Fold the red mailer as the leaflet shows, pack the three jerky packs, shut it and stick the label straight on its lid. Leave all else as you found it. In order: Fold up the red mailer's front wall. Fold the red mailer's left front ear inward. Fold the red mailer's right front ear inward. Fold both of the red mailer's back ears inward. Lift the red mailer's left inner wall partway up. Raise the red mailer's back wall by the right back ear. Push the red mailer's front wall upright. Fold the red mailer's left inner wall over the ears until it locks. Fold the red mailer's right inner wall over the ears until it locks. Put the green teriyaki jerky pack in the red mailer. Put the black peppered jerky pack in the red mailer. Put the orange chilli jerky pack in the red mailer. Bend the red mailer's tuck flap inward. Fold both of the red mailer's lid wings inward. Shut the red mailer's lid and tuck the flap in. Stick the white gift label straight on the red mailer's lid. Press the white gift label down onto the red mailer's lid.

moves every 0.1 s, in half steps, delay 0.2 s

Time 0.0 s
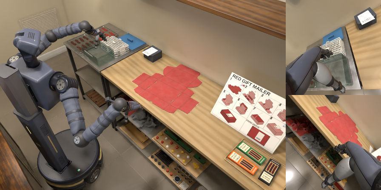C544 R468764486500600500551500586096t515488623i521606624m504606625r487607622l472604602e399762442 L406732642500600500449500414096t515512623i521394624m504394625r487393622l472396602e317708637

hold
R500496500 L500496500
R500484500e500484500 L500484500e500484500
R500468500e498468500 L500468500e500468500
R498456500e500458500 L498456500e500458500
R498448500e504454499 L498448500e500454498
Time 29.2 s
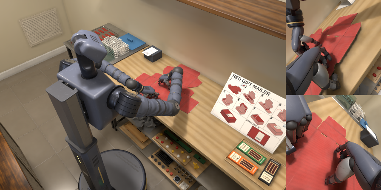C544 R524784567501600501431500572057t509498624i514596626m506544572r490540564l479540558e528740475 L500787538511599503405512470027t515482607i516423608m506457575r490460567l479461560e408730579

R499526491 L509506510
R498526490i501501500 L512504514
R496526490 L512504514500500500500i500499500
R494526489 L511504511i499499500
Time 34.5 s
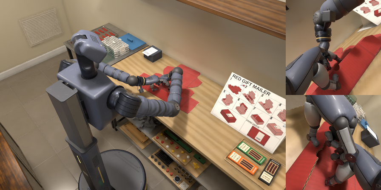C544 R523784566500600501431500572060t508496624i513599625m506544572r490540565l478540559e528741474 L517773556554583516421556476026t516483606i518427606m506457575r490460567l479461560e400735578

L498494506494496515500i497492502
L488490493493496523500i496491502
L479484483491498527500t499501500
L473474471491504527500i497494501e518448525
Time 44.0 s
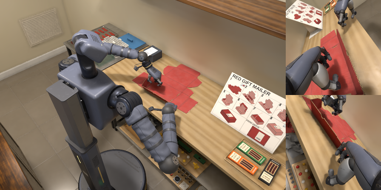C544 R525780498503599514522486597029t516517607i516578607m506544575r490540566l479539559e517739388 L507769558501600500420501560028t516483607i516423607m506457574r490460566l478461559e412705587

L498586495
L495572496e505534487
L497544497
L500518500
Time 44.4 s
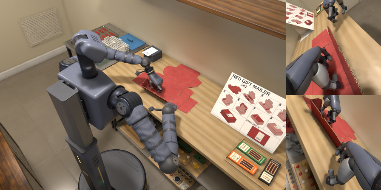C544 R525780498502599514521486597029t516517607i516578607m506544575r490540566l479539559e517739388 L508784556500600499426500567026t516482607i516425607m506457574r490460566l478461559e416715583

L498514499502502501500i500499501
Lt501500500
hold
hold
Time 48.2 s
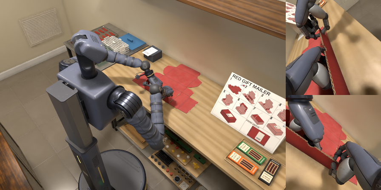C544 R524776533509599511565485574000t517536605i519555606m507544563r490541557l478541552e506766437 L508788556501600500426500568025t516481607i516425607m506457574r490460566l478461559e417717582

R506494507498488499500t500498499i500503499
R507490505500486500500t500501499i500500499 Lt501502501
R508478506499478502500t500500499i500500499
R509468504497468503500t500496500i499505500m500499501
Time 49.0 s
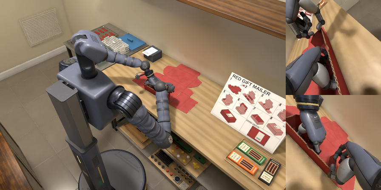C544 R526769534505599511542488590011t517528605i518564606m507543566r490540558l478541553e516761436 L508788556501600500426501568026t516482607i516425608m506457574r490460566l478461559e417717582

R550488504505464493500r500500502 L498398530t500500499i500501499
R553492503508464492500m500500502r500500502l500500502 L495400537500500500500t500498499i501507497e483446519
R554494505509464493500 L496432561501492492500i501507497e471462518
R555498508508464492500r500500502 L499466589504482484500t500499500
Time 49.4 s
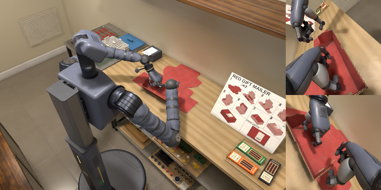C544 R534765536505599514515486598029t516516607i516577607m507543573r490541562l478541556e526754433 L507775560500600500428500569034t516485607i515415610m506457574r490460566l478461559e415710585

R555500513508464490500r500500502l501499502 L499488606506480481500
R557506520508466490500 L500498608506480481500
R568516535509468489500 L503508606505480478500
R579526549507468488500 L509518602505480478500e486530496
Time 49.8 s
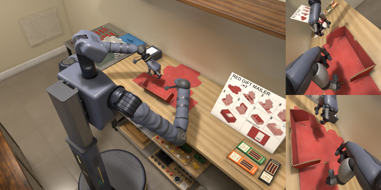C544 R546764538506597521487480597029t516516607i516577607m507543574r490541565l478540558e533747431 L507765578510599504421506562029t516484607i516422607m506457574r490460566l478461559e407706588

R580536558508470486500 L517534598503480477500e500536489
R573546559508472486500 L521550589503480477500
R554570542504482491500 L514576565503486484500
R534582523502492494500 L510586537501494492500
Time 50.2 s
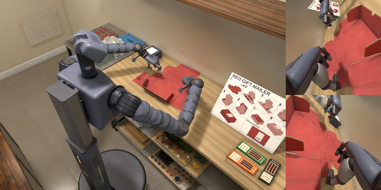C544 R562769548509595529462476589029t516516607i516577607m507543574r490541566l479540559e536743444 L510768601525596509415518549029t516484607i516422607m506457574r490460566l478461559e405713587

R514558508 L505558513
R504520500
R499502497 L499500497
hold
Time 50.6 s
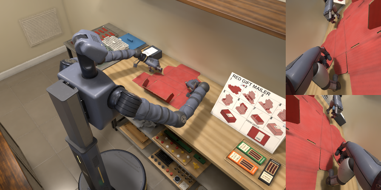C544 R571783555510594532453476585029t516516607i516577607m507543574r490541566l479540559e535742456 L512784611532594511413524544029t516484607i516422607m506457574r490460566l478461559e411724581

hold
hold
hold
hold
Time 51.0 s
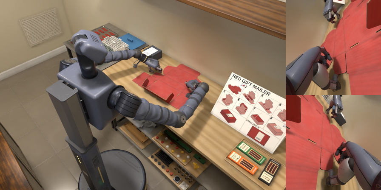C544 R571783554510594532453476585029t516516607i516577607m507543574r490541566l479540559e534743456 L512784611532594512413524544029t516484607i516422607m506457574r490460566l478461559e411724581

hold
R499514497 L500512500
R498526499 L503524499
R495520502 L504520495
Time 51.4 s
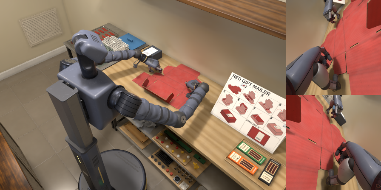C544 R571784554510594532453476585029t516516607i516577607m507543574r490541566l479540559e534743456 L512784610532594512413524544029t516484607i516422607m506457574r490460566l478461559e411724581

R493504506 L508506492
R490504509 L508502490
R489502511 L508502490t501500500
Rt501501500 L508502490
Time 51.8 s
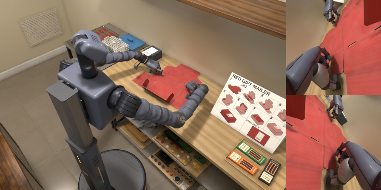C544 R570787554511594532454476585029t515516607i516577607m507543574r490541566l479540559e533744457 L513787610532594512413524544029t515484607i516422607m506457574r490460566l478461559e413725580

Rt502503499 L508502492
R492502508 L507500494t502498499
R494498508 L507496494t503497499
R492496508t503504499 L507494494
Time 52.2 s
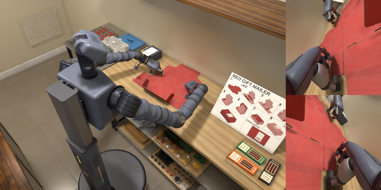C544 R570786555511594532454477585030t514514607i516577607m507543574r490541566l479540559e533744457 L513786609531594512413523544031t514485608i516422607m506457574r490460566l478461559e413725580

R492492508 L508492492t503496498
R492490508t502504498 L507488490
R492486508t502505497 L507486490
R491484507 L508484491t502496497e498488506
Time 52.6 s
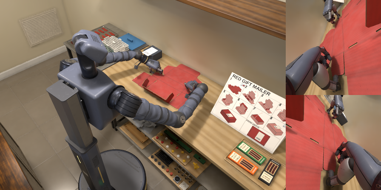C544 R570786555511594532453477585031t516514608i516577607m507543574r490541566l479540559e534744457 L513786610531594512413523544031t516485608i516422607m506457574r490460566l478461559e412725580

R490482509 L509482489t502496497
R489480511t503504497 L512480488t502495497
R486480512 L513480486
R486480513 L515480485
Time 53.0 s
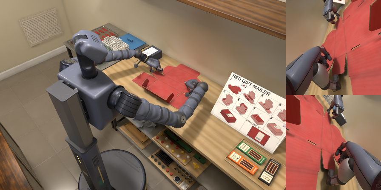C544 R570782555511594532453477585029t515516607i516577607m507543574r490541566l479540559e534743456 L513782610531594512413523544029t516484607i516422607m506457574r490460566l478461559e411723582

R485482515 L516480483t502498498
R482482516 L519480482
R485486515t503501499 L515486485
R503506497t503499500 L497506503t502501499
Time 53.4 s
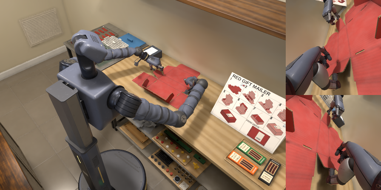C544 R568777556511594532453476585026t516519606i516577607m507543574r490541566l479540559e535742456 L515777608532594512413523544027t516481606i516422607m506457574r490460566l478461559e411720583

R522528479 L478528521t502502500
R521546481t502498500 L481546520
R508550492t498498501 L492552508t499503501
R490538509t498498501 L508538490
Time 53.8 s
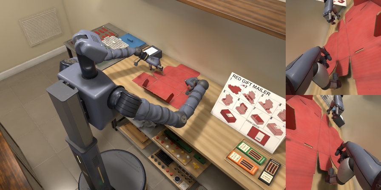C544 R570780555510594532453476585026t519519606i516577607m507543574r490541566l479540559e535742456 L513779610532594512413524544026t518481606i516422607m506457574r490460566l478461559e410721583

R481518518t498498501 L519518482e516502492
R483504515t499499500 L514504487t499501500
L504500495
hold
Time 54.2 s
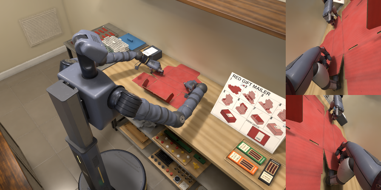C544 R568786557510594532453476585028t517517607i516577607m507543574r490541566l479540559e533744457 L515786608532594511413524544029t517483607i516422607m506457574r490460566l478461559e413725580

hold
L500500500
hold
hold
L498498499
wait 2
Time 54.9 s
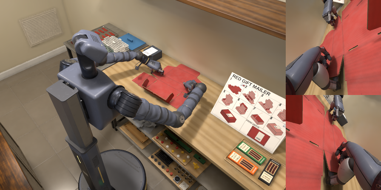C544 R568786557510594532454476585028t516517607i516577607m507543574r490541566l479540559e533744458 L515786608532594512413524544029t516483607i516422607m506457574r490460566l478461559e414725580

hold
R492486510500498500500 L507488494
R481474518 L513474486
R478466521 L516464483
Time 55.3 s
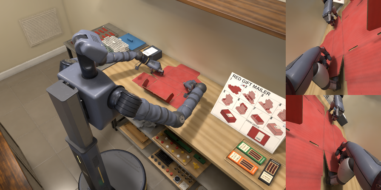C544 R568786557510594532453476585028t516517607i516577607m507543574r490541566l479540559e533744458 L515786607532594512413524544029t516484607i516422607m506457574r490460566l478461559e413724580

R479464519 L519464480500498500500
R475466524 L526468474
R470476529 L530476469
R467490532 L533488468
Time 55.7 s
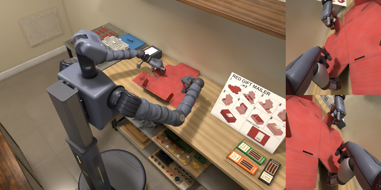C544 R563779562510594532453476585029t516516607i516577607m507543574r490541566l479540559e533743459 L519779604532594512413524543029t516484607i516422607m506457574r490460566l478461559e413721582

R468502530 L532500470
R472514525t500504499i501496499r500500499 L526516474t500495499i501505499m500500499r500500499l501500499
R477522519t500510498i501491497m500500497r500500497l500500498 L520524478t501489498i502511497m500500497r500500497l501500497
R482530512t501516496i502486495 L513530484t502482496i503516495
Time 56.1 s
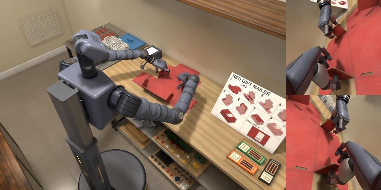C544 R556777568510594532453476585028t516516607i516577607m507543574r490541566l479540559e532743463 L526777597532594512413524543029t516484607i516422607m506457574r490460566l478461559e417720581

R486538513t503518496i502488496m500500497r500500497l501500497 L514538487t503484496i501509497m500500497r500500497l500500497
R492538508t504502500i499507503m500498500r500500502l500500502 L513532495t502506501i498492503m500500502r500500502l500500502
R498534506m500496500r500500502l500500502 L510526498t502514503m500500502l500500502
R500532504t506501500 L507520503t501514503e506502496
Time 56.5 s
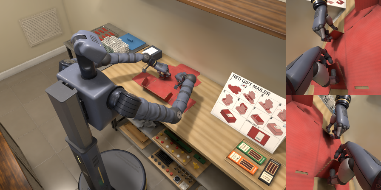C544 R553779570511594532452477585022t513519606i518563603m506549576r490540563l479540557e530744465 L529782593532594512413524543008t517469604i518436603m506456571r491460563l479461556e422723577

R503532503t506502500m500494498r500500501l500500501 L506510502t499510501i499497501m500500501l500500502
R505536498m500494498r500500501 L506484500l500500501
R498518504t501500500m500498498 L502462501t497506500i500497500
R495514502m500500499 L492448508
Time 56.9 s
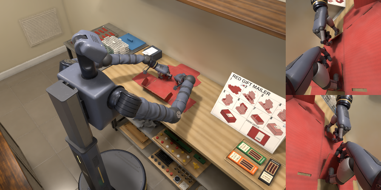C544 R552783572510594531452477585024t518520606i517575607m506544576r490540565l478539559e529745466 L530785593531594512413524543029t518485607i516425608m506456574r491460566l479461559e423723576

Rt499498501 L486450513t499502499
R499486502t499498501m500501500 L491470511t500498499
R502460501t497496502i499502500 L498490504t501496499
R509446495t497496501
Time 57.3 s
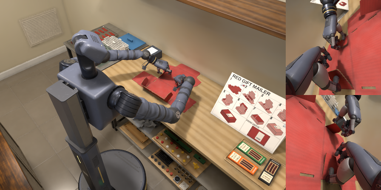C544 R552785572510594532453476585024t518520606i517575607m506543574r490540566l478539559e528746466 L529774595532594512413524543034t515488608i516423607m506456574r491460566l479461559e420718580

R514450488 Lt501497499
R511470489t501499500i500501500 Lt500498499
Rt501501500
R500498500
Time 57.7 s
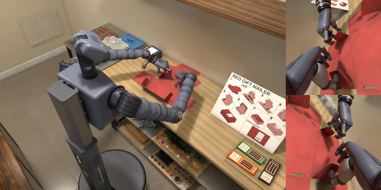C544 R554775571510594532453476585030t515515607i516577608m506544574r490540566l478539560e531744465 L529774595532594512413524543029t516484607i516422607m506456574r491460566l479461559e419718580

hold
hold
R504464486500506500500t501505499i501493500 L480468522500504500500
R500432470499512502500t502513499i501488500 L459440541500506500500t500501500
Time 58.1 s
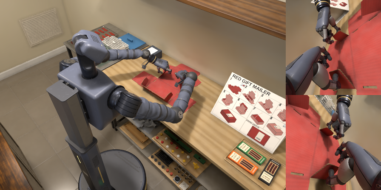C544 R554774570510594532453476585029t516516607i516577608m506544574r490540566l478539560e531743465 L529774595532594512413524543028t516483606i516422607m506456574r491460566l479461559e419718580

R469438454497520507500i502488500 L431446540497510501500e446474531
R436462447495526513500t501508500i501495500 L411472525494514504500e434484528
R421472445494528515500i500497500 L400486521493516506500e427494524
R420474447496530516500t499497499i500494498m500500499r500500499l501500499 L399492518491516507500e428498517
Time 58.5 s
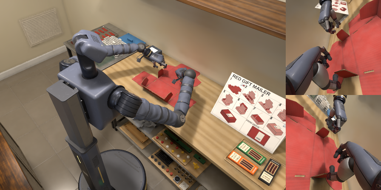C544 R550763563510595530464476590011t517528606i518566608m506544574r490540566l478539560e533743458 L518765601532594509416524548029t516483607i516422607m506456574r491460566l479461559e412714585

R423482452496530516500t500496500i500498500m501500500r500500501l501500500 L399498514491516507500e429498514
R425490456496530514500t500500499i500497499m500500501r499500500 L401506508490514504500e432504508
R440498468503532508500t501511496i501491496m500500498r500500498l500500498 L407516504482508497500e428516500
R455504479507532503500t500502500i500500501m499500500r500499500l500499500 L412530498474502489500
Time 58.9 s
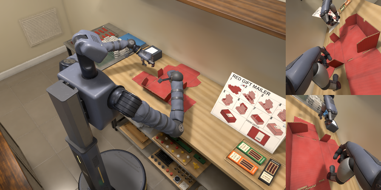C544 R532758551506597525488476596011t517527606i518562607m507543574r490540566l479539559e530750446 L496763604528596500421523556029t516483607i516422607m506456574r491460566l479461559e395713589

R461506484509532499500t500500501i499504502m500500501r500500501 L417542491470498483500
R463508484510534498500l500500501 L424550490471498481500
R461510486511534500500 L441564490474498480500
R461512486511532500500i500501500 L460572492475498481500
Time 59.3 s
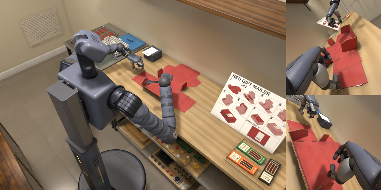C544 R522759547511595529512470595006t517531606i518562608m506543574r490540566l479539559e522757440 L477770603537591482425541551029t516483607i516422607m506456574r491460566l479461559e379719587

R462512486510532498500 L481550494486500487500
R462512486510534498500 L496518498
R462512486510534498500 L501502498500500500500
R463514484510534498500
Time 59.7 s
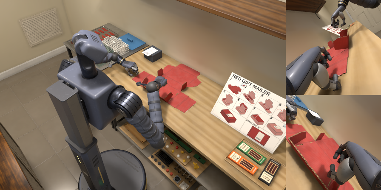C544 R514761544519593533535462586007t517531606i518563608m506543574r490540566l478539559e506766438 L470781601548583470430556544029t516483607i516422607m506456574r491460566l479461559e375730582

R464512487510534498500e436516497
R467516490510532498500e461508499
R479532498507526499500e493502497
R491544505505518498500e504498495
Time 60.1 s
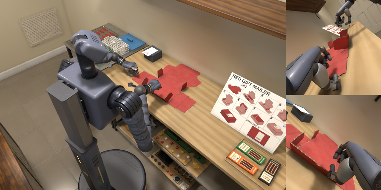C544 R506764541528590534555456571007t517531606i518563608m506543574r490540566l478539559e489772437 L470782601548583470430556544029t516483607i516422607m506456574r491460566l479461559e375730582

R500530506503510499500e502498496
R501512503e498500499
hold
hold
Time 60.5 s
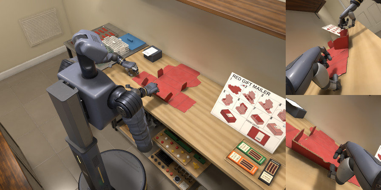C544 R505770541533588533563453562008t517531606i518563608m506543574r490540566l478539559e488772437 L470782601547583470430556544029t516483607i516422607m506456574r491460566l479461559e375730582

R505514504501500498500 L499500502
R511528511
R512536512503500499500
R512532512
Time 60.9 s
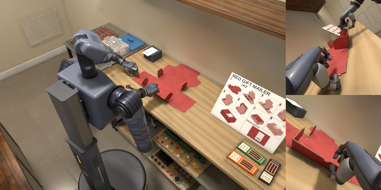C544 R505773542534588534563452562008t517531606i518563608m506543574r490540566l478539559e488772436 L470782601547583470430556544029t516483607i516422607m506456574r491460566l479461559e375730582

R506520507501500498500
hold
hold
Rt500504500i500496500
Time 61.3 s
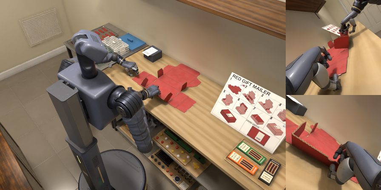C544 R507778544535587534562451561008t517531606i518563608m506543574r490540566l478539559e488772435 L470782601547583470430556544029t516483607i516422607m506456574r491460566l479461559e375730582

Rt500505500i500495500
Ri500495500
Rt500499500i501495500
Rt500497500i501495500
Ri501495500
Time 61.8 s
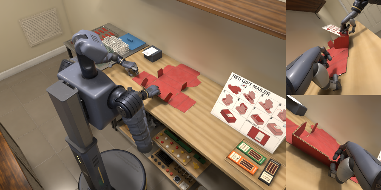C544 R507778544534587534562451561002t517534606i518559608m506543574r490540566l478539559e488772435 L470782601547583470430556544029t516483607i516422607m506456574r491460566l479461559e375730582

Ri500495500
Rt500505499i500497498m500500499r500500499
Rt501511496i501493495m500500497r500500497l500500498
Rt502516492i503489491m500500497l501500497
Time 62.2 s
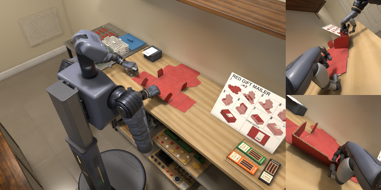C544 R507778544535587534562451561001t517532606i519553608m506543574r490540566l478539559e488772435 L470782601547583470430556544029t516483607i516422607m506456574r491460566l479461559e375730582

R500496500t502515492i502489493m500500497r500500497
R500484500t502515492i503488493m500500497r500500497l501501497
R500470500m500500497r500500497
R500462500m500500497r500500497l500500498e512498514
